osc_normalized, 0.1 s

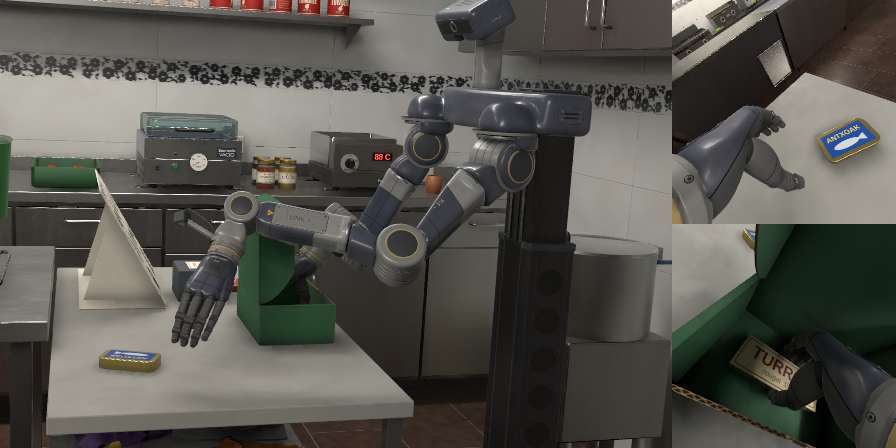R 456 -2 20, 0 0 -100, 100 2 0, 52, tips 14 13 124, 21 79 125, 5 80 125, -12 79 122, -27 80 109. L 695 269 80, 24 -10 -97, -38 -92 0, 84, tips 15 3 124, 21 -96 126, 4 -96 125, -13 -97 121, -28 -97 106. Base. Camera 899 1911 544, -27 -95 -16, -96 27 5

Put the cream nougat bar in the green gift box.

[0.000, 0.000, 0.000, 0.000, 0.000, 0.000, -0.17, 0.000, -0.013, 0.001, 0.001, 0.010, 0.001, 0.000, 0.009, 0.001, 0.000, 0.014, 0.000, 0.000, 0.007, 0.000, 0.000, 0.000, 0.000, 0.000, 0.000, 0.000, -0.75, 0.000, 0.000, 0.000, 0.000, 0.000, 0.000, 0.000, 0.000, 0.000, 0.000, 0.000, 0.000, 0.000, 0.000, 0.000, 0.000, 0.000, 0.000]
